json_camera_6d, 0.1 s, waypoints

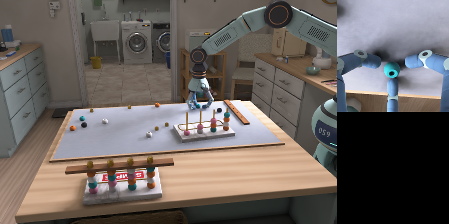R 139 -20 1371, 0 92 39, -96 -10 25, 40, tips 0 -28 132, 24 14 133, -24 14 132. Base. Camera 516, -1 -92 -38
{"arm": {"position": [0.139, -0.020, 1.371], "rotation": [-0.275, 0.374, -0.886, -0.962, -0.102, 0.255], "gripper": 0.040, "thumb": [0.000, -0.028, 0.132], "index": [0.024, 0.014, 0.133], "middle": [-0.024, 0.014, 0.132]}, "base": [0.000, 0.000, 0.000]}

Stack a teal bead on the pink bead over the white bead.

{"arm": {"position": [0.139, -0.021, 1.370], "rotation": [-0.275, 0.363, -0.890, -0.962, -0.099, 0.256], "gripper": 0.029, "thumb": [0.000, -0.022, 0.132], "index": [0.020, 0.011, 0.133], "middle": [-0.020, 0.012, 0.132]}, "base": [0.000, 0.000, 0.000]}
